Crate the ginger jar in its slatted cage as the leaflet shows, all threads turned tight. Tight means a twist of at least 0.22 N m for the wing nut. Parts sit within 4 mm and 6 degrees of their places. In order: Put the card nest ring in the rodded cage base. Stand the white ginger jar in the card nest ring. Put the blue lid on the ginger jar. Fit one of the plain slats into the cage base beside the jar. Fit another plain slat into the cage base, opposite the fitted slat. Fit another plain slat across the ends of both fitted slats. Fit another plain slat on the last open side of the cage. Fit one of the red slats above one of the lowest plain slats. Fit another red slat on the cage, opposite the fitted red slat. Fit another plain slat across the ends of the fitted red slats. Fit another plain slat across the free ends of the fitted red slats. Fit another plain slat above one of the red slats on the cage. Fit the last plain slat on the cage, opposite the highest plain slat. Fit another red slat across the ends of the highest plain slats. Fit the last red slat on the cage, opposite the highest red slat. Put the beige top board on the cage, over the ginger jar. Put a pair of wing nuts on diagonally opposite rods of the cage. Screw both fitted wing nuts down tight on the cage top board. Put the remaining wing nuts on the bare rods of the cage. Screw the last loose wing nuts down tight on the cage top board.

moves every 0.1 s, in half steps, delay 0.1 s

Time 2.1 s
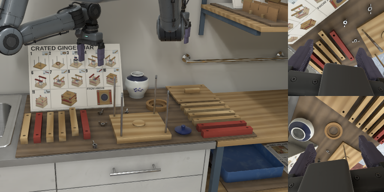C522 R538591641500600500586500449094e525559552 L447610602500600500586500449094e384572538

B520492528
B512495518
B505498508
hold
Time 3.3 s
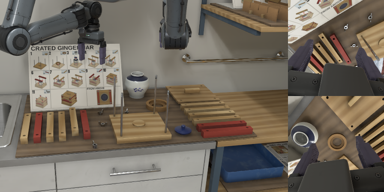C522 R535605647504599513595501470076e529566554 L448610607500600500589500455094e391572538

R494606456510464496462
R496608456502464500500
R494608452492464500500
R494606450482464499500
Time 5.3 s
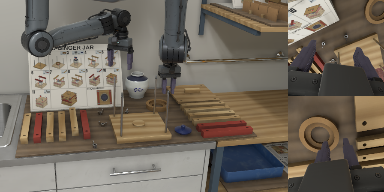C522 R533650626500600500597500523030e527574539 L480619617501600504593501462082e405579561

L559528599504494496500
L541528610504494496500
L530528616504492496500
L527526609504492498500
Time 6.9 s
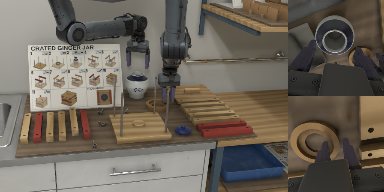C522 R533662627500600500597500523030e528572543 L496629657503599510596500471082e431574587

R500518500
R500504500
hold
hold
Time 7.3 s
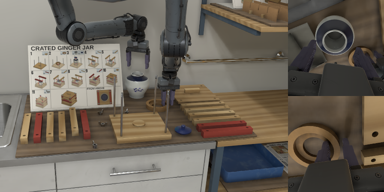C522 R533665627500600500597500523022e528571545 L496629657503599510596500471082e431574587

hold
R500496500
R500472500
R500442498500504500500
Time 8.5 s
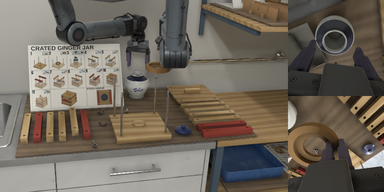C522 R530616619501600501588500453014e528576530 L496629657503599510596500471082e431574587

R455474396500568502500
R451492387500566500500
R450500381498564500500
R450502381498560502500
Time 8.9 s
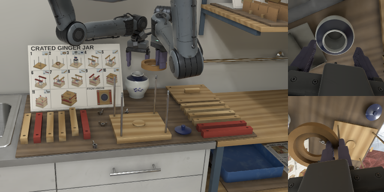C522 R520611595501600501553500415014e536578513 L496629657503599510596500471082e431574587

R448502381498548502500
R450508383498534500500
R457534398500518500500
R464566416
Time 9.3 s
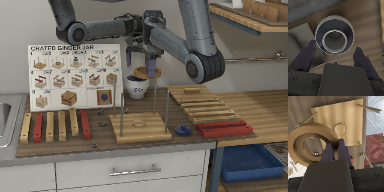C522 R509612570501600500524500403014e548574495 L496629657503599510596500471082e431574587

R475598443
R486616467
R489620479
R491616482
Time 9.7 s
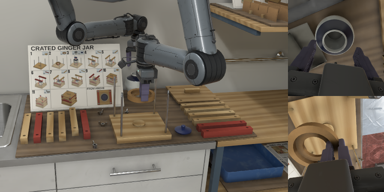C522 R504635559500600500523500403014e545572481 L496629657503599510596500471082e431574587

R495592484
R497564488
R498532496
R500508500500500500500
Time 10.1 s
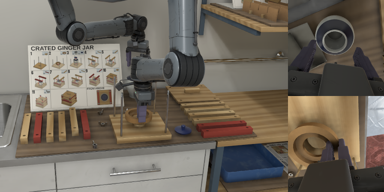C522 R503653556500600500523500403014e530572475 L496629657503599510596500471082e431574587

hold
hold
R504516502
R508532502
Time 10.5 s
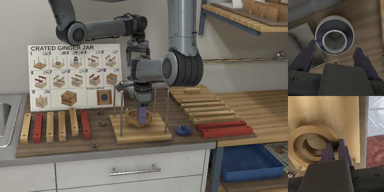C522 R503654556500600500523500403014e529572475 L496629657503599510596500471082e431574587

R504530502
R500520500
R502510500
hold
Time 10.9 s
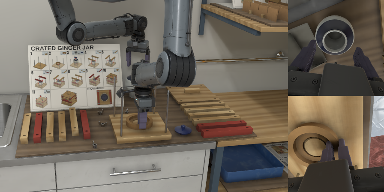C522 R503660556500600500523500403014e524572476 L496629657503599510596500471082e431574587

hold
L500516502500498500500
L498532502
L498538502
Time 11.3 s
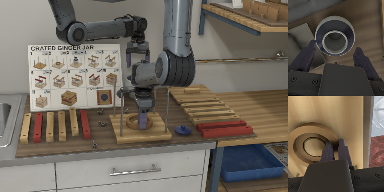C522 R503660556500600500523500403014e524572476 L496632657503599510596500472082e431574587

L498538502
L500532502
R500502500500500500512 L500526500500500500460
L500514500500500500460
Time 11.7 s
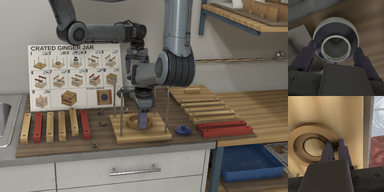C522 R503660556500600500523500403014e524572476 L496640657503599510596500472082e431574588

L500504500502500500460
L500498500502500500460
R500500500 L500500500500500500460
L500500500500500500490
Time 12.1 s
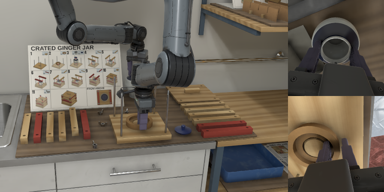C522 R504660556500600500523500403026e524572476 L496641657503599510596500472063e431574588

R500494500 L500496498500500500490
R500472500 L500472498500500500490
R504452502 L502448494
R519458515500492498500 L506452464
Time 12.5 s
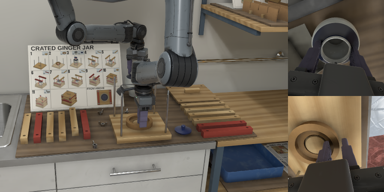C522 R504656556500600500523500403026e525572475 L495637657502599510596501472063e431574587

R539474528500480498500 L506468428
R560476543502468496500 L505482408
R575468556502460496500 L507488408
R589464558502454496500 L509492408
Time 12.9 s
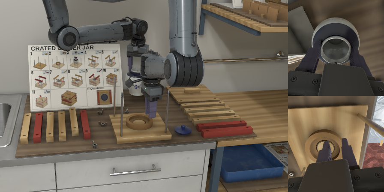C522 R514648564502600501541500409026e530572477 L496631641503599511596501472063e425577580

R594464549502452496500 L507492406498498500500
R597462519504452494500 L505492406498492500500
R601462491504452494500 L507492406500488500500
R597466475504454496500 L507492406500482500500
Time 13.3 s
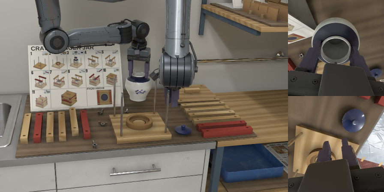C522 R535640571504600505571500430026e525574479 L498629620502599510597500476063e417579574

R592468470504458496500 L505492408500476500500
R571476473504468496500 L505492408500474500500
R549484480502480498500 L507492406500476500500
R524492491500490498500 L507492408500476500500
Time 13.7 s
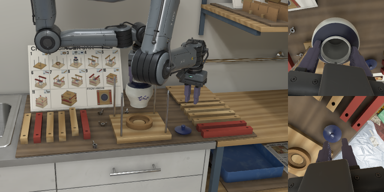C522 R552634565504600509587501451026e508572480 L499628601501599511600500491063e411578576

R508496498 L507492408500474500500
L507492406500474500500
L506490410500474500500
L506492426498478500500
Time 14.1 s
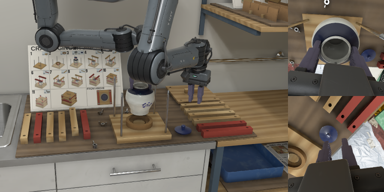C522 R555633564505599509590500455026e506572482 L500627580499599511599500511063e412578580

L505494444498486500500
L502496468500492500500
R500500502
hold
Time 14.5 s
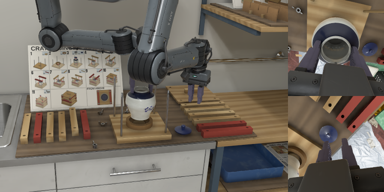C522 R555633564505599509589500455026e506572482 L501626567497599510597500524063e416578580

hold
L498512500
L496524500
L496524500
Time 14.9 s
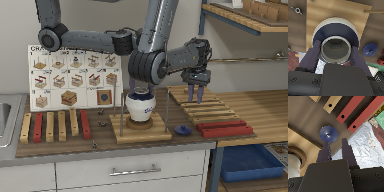C522 R555633564505599509589500455026e506573482 L501628567497599510597500524063e416578580

L500518502
L500514502
L500512500
L500506500
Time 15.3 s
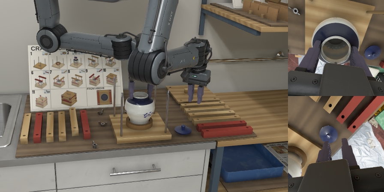C522 R555633564505599509589500455026e506573482 L500633567497599510597500524063e415578578

hold
L500498500
hold
L500500500500500500515
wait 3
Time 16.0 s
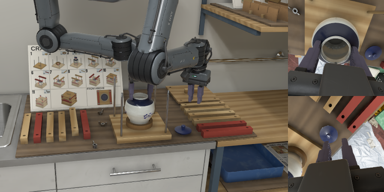C522 R555633564505599509589500455026e506573482 L500633567497599510597500524063e415578577

hold
hold
R498502502500498500504 L500496500
R489510519500486500500 L500476500
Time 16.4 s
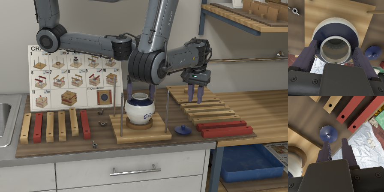C522 R555633564505599509589500455026e506573482 L501633567497599510597500524078e414578577

R478522539500472500500 L496458498500500500460
R467538550500456500500 L474470495500500500460
R460548546500444500500 L446490489498500500460
R468552504500440500500 L413502482496500500500
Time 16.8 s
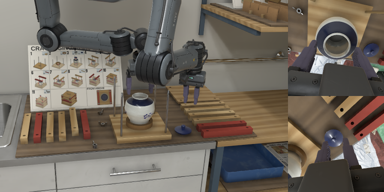C522 R551638571503599510597500475030e512574484 L498627567498599510597500524078e413578581

R482548461500442502500 L393504479496500500469
R489538443500454502500 L385514486494500500500
R494526456502468500500 L386524506
R499514474502484500500 L395534525496500500500
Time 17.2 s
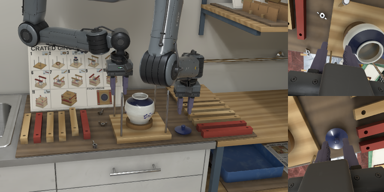C522 R545648567498600510599500516030e514574481 L476628563498600507597500523036e392574584

L406542537494500498500
L416542538
R502498500498500500500 L426538534498500500500
L434534537
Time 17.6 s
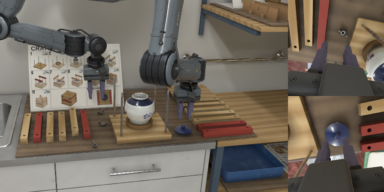C522 R545650563497599511597500524030e514573479 L454637570499600503597500524036e368566568

R502500500 L432536535498500500500
L430536535498498500500
L430536531498498500500e544472370
R500500500 L440530529e548482410
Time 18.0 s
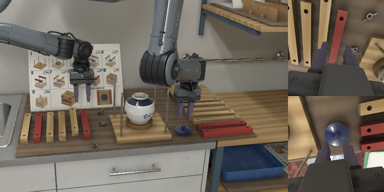C522 R545650564497599510597500524030e514573479 L439644578500600501597500524036e367559534

L457520520498500500500e539492448
L480510507e517496479
L494502502e502498496
Le498500502
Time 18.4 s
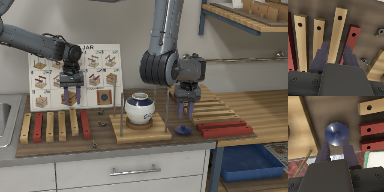C522 R545650564497599510597500524030e514573479 L430649582500600500597500524036e376556520

hold
R500506500
R502522502
R504536504
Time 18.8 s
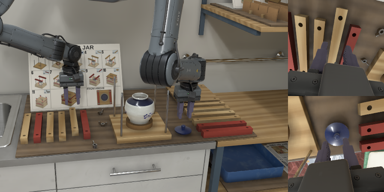C522 R545651563497599510597500524030e514573479 L430649582500600500597500524036e376556520

R502542502
R502540502
R500534502
R500524500502500500470
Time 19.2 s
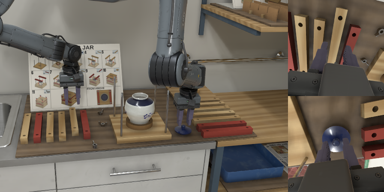C522 R546659564497600510597500524030e520574480 L430649582500600500597500524036e376556520

hold
R500502500
hold
R500500500
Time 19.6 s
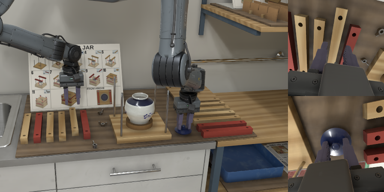C522 R546663564497599510597500524030e522574480 L430649582500600500597500524036e376556520

hold
hold
hold
R500490500
R500466500
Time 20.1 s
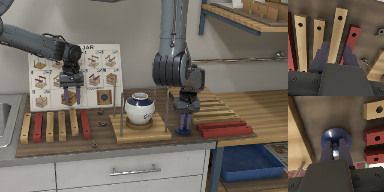C522 R546663564497599511597500524016e522574480 L430649582500600500597500524036e376556520

R500440506500508500500
R499414520498526500500
R500398536498544500500
R502392548500558500500
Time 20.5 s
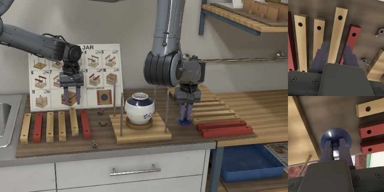C522 R546650566498599510599500515016e515574480 L430649582500600500597500524036e376556520

R498396548500566500500
R484408541500568500500
R463428526500566500500
R432456505500566500500
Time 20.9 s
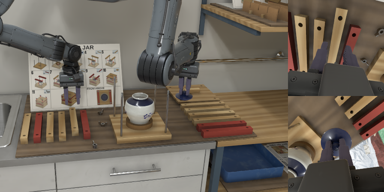C522 R544627576503599510594500467016e513575485 L430649582500600500597500524036e376556520

R405482487500566500500
R391496477500566502500
R385500472500566502500
R385502470500564502500e562500535
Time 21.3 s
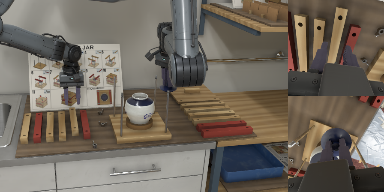C522 R525621574509599507566499425016e535574481 L430649582500600500597500524036e376556520

R401502475500556502500
R423500482500544502500
R450500490500528502500
R476500495500512502500
